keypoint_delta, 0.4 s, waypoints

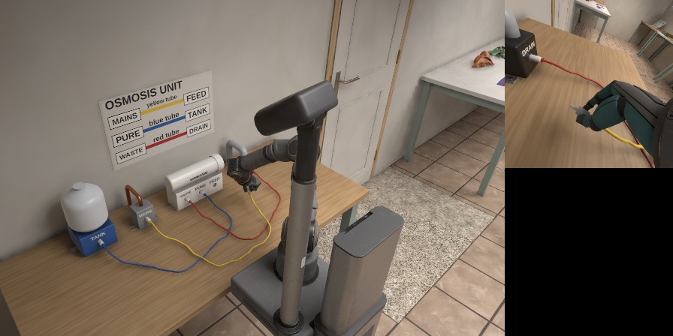R 0 1009 1314, -24 92 30, 93 14 33, 3, tips 15 28 104, 14 50 105, 5 38 53. Base. Camera 1074, 1 56 83, 100 -2 0

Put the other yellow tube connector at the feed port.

R422511531477496469462497477t502522492i504479491m500500500
